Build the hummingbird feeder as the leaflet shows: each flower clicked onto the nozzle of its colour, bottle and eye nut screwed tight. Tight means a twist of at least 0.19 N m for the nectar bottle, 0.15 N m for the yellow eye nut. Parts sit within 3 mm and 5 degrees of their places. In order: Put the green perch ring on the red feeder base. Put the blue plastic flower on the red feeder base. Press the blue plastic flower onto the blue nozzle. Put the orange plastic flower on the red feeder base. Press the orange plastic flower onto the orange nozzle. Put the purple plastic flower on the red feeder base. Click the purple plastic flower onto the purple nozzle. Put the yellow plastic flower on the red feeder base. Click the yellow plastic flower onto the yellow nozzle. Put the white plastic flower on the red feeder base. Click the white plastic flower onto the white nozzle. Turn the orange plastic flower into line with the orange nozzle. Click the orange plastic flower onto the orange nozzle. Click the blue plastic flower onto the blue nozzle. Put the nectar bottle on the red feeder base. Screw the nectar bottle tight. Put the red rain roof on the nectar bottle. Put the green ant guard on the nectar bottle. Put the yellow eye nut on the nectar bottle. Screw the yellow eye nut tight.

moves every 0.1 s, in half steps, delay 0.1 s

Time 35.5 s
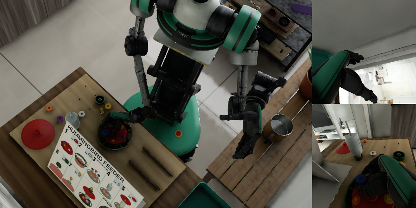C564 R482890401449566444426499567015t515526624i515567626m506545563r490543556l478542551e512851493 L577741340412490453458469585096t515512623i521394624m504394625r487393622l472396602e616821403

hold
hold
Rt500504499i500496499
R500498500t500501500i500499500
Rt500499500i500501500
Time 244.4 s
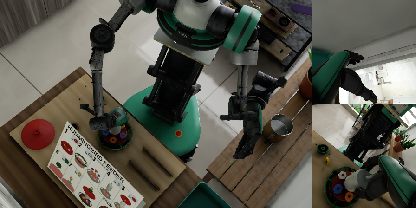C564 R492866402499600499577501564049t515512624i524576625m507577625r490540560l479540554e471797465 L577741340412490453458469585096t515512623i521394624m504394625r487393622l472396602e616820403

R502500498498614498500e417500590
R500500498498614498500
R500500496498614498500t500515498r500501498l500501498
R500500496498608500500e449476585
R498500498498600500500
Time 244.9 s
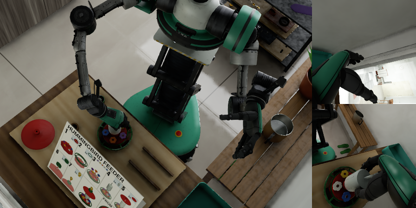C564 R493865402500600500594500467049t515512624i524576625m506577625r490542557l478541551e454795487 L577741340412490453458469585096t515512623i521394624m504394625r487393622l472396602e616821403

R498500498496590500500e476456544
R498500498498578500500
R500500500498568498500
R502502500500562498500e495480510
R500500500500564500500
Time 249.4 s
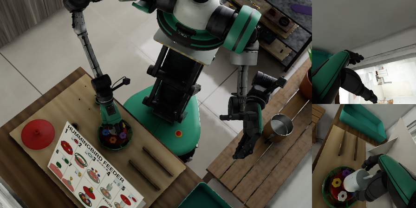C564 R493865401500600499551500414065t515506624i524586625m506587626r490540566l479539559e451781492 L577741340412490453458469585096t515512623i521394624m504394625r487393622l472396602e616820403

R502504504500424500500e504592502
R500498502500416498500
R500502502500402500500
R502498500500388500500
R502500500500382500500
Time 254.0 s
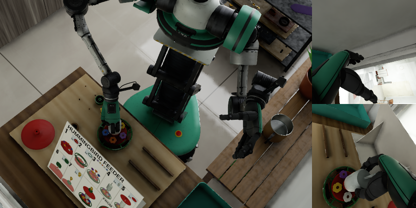C564 R492866402500600499499499400049t515513624i524576625m506576625r490542556l478542551e450789495 L577741340412490453458469585096t515512623i521394624m504394625r487393622l472396602e616821403

R496500498498612502500e535530433
R498500498500614502500
R498500500500614502500e552530421
R498500502500614500500
R498500502502614500500
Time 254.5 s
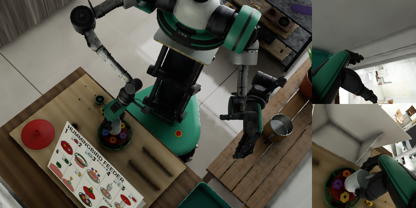C564 R492866402501600498411500454049t514512624i524576625m506576625r490542556l478542551e461799476 L577741340412490453458469585096t515512623i521394624m504394625r487393622l472396602e616821403

R500500502502614500500e567532436
R500502504502614502500e564506438
R502502504502604502500t506522496r500501500e556482443
R502498504502564500500t509522497i498490499
R500498502502526500500t512522497m499489497
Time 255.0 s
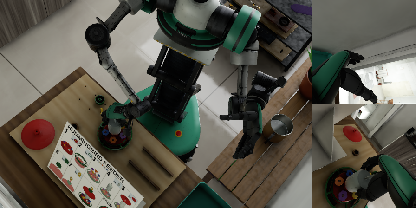C564 R491867402500600498411500546048t508513624i525575625m507577625r490543556l478542551e475801463 L577741340412490453458469585096t515512623i521394624m504394625r487393622l472396602e616821403

hold
Rt515522497i498490498
hold
Rt516522497
hold
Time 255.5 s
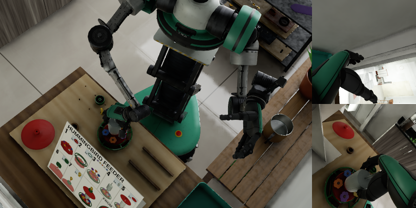C564 R491867402500600499413500549048t509513624i525575625m507577625r490543556l478542551e475801462 L577741340412490453458469585096t515512623i521394624m504394625r487393622l472396602e616821403

Rt517523497i497490498
Rt512516499i498493499m499492498
Rt503505500i499498500m500498500e500488498
Rt499500500i500501500m500501500
Rt499499500i500502500m500502500
Rt500499500i500502500m500502500
Rt501498500i500502500m500502500
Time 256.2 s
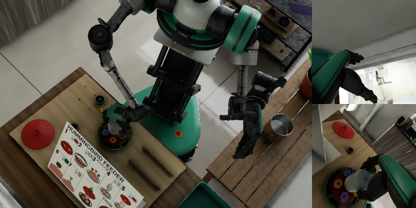C564 R491867402500600499413500550053t508510624i525577626m507579626r490543556l478542551e475799462 L577741340412490453458469585096t515512623i521394624m504394625r487393622l472396602e616821403

Rt503495500i500508500m500506500r500499502l500499501
Rt505493500i499510500m500508500r500497503l500499504
Rt505496500r500498506l500499503
Rt504500501m499503500r500500504l501499505
Rr500500503
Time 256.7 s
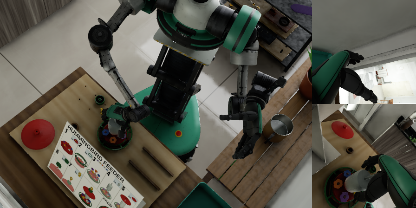C564 R491867402500600499414500550068t513504624i524587626m507587626r490540561l478540554e475799462 L577741340412490453458469585096t515512623i521394624m504394625r487393622l472396602e616821403

R500498500t501502500r500500502l500500503e500490498
Rt501501500r500500502l500500502e500486496
Rr500500502
R500496500r500500502
R500490500r500500502l501500501
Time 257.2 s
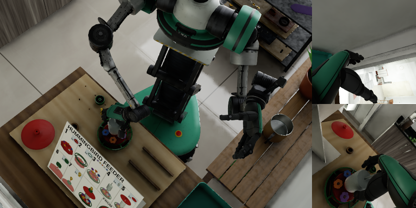C564 R491866402500600499414500550066t515506625i524588626m506587626r490541565l478540558e475798461 L577741340412490453458469585096t515512623i521394624m504394625r487393622l472396602e616821403

R502482502e496482500
R507468513e490464501
R512458521l500499501e483454506
R519464534e483456506
R522480538e485466509
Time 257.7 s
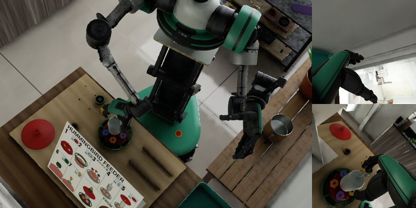C564 R494859406499600499413500550066t515506625i524588626m506587626r490541566l478539560e473789462 L577741340412490453458469585096t515512623i521394624m504394625r487393622l472396602e616821403

R514492525e494482503
hold
R500498500
hold
hold
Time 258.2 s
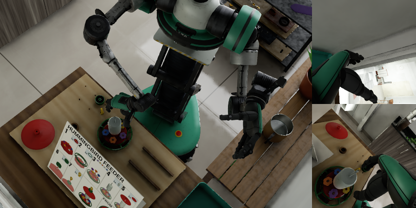C564 R496858409500600499414500550066t515506625i524588626m506587626r490541566l478539560e472787463 L577741340412490453458469585096t515512623i521394624m504394625r487393622l472396602e616821403

hold
Rt500499500i499501500m500499499
Rt500495500i497506500m499484494
Rt500489500i494512500m499469480
Rt500485499i493515499m500461460
Rt500487498i494511498m501474458
Ri497505498
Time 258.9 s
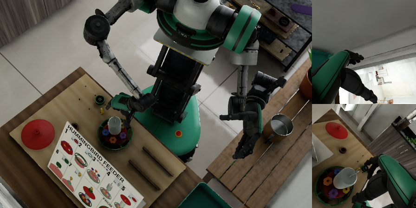C564 R496858409500600499414500550069t515491624i516604624m505545586r490541566l478539560e472787463 L577741340412490453458469585096t515512623i521394624m504394625r487393622l472396602e616821403

hold
Rm500500497
hold
Rm500500499
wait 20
R487496511492494503500t501510502i500488502e483480514
R470492521483490508500t501516502i500483502e467460529
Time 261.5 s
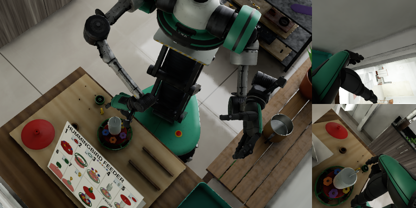C564 R496858409500600499414500550072t515488623i515606624m506544575r490541566l478539560e472787463 L577741340412490453458469585096t515512623i521394624m504394625r487393622l472396602e616821403

R455488530477486512500t500515501i500484501
R447490531473484513500t500510500i500488500
R429496527473486513500t500509500i500488500
R412502519475490512500t500512500i500488500
R399508508477496510500t500511500i500495500
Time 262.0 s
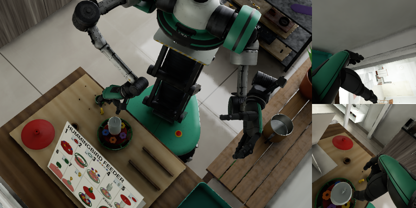C564 R480856415490597476408500539038t515509625i515580625m506544575r490541566l478539560e457779479 L577741340412490453458469586096t515512623i521394624m504394625r487393622l472396602e616821403

R396516498481500508500t500509500i500495500
R398522494483502508500t500501499i500494499m500500499l501500499
R398526492485504509500t500499500i500498500m500500499l501500500e477534550
R400530490483506508500t500499500m500500501e481546546
R402538492481506508500t500508499i500494499m500500499r500500499l500500499e486548543
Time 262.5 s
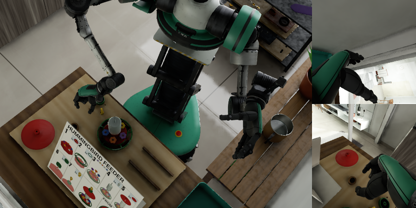C564 R453861414483590460408500539027t515517624i515573625m506543574r490541566l479539560e450785493 L577741340412490453458469585096t515512623i521394624m504394625r487393622l472396602e616820403

R404544491479506510500t500502500i500499500m500500501r500499500l500501500e493546531
R407550489477508512500t500505499i500496499m500500499e497552526
R411554487475510512500t500499500i500503500m500500501r500500501e504562520
R413560487475510514500e513578515
R415560488475510514500l500499500e519578508
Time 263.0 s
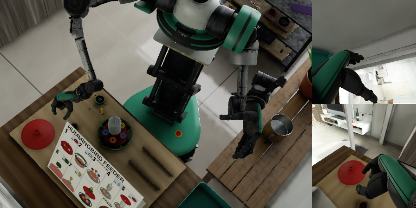C564 R431871410474580447410501545020t515522624i515570625m506543574r490540566l479540560e450796498 L577741340412490453458469585096t515512623i521394624m504394625r487393622l472396602e616821403

R419562488475510514500e526578501
R431556489477510512500e532578497
R444544492483508510500e534572499
R468526499489504507500i500500501e524546500
R490512501
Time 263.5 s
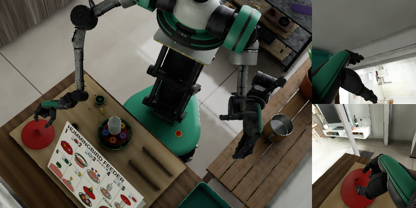C564 R409885406461564434414500552023t515521624i515573625m506543574r490540566l478539560e457818499 L577741340412490453458469585096t515512623i521394624m504394625r487393622l472396602e616821403

hold
R504502500500502500500
hold
hold
R493518487e516520485
